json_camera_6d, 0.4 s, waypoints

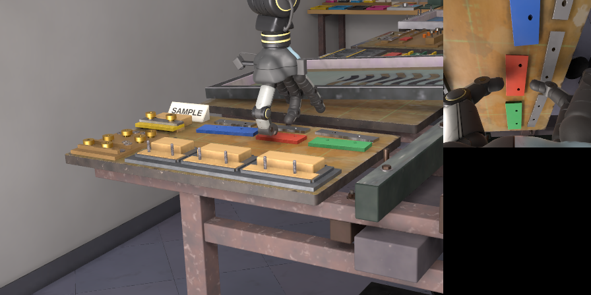R 125 -41 1558, 8 94 33, 56 -31 77, 48, tips 0 -37 158, 30 125 157, 0 34 160, -30 124 157. Base. Camera 431, -6 -96 -28
{"arm": {"position": [0.125, -0.041, 1.558], "rotation": [-0.828, -0.119, 0.548, 0.555, -0.315, 0.770], "gripper": 0.048, "thumb": [0.000, -0.037, 0.158], "index": [0.030, 0.125, 0.157], "middle": [0.000, 0.034, 0.160], "ring": [-0.030, 0.124, 0.157]}, "base": [0.000, 0.000, 0.000]}

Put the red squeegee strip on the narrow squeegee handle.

{"arm": {"position": [0.127, -0.019, 1.564], "rotation": [-0.827, -0.119, 0.549, 0.556, -0.315, 0.770], "gripper": 0.048, "thumb": [0.000, -0.037, 0.158], "index": [0.030, 0.125, 0.156], "middle": [0.000, 0.035, 0.160], "ring": [-0.030, 0.125, 0.157]}, "base": [0.000, 0.000, 0.000]}
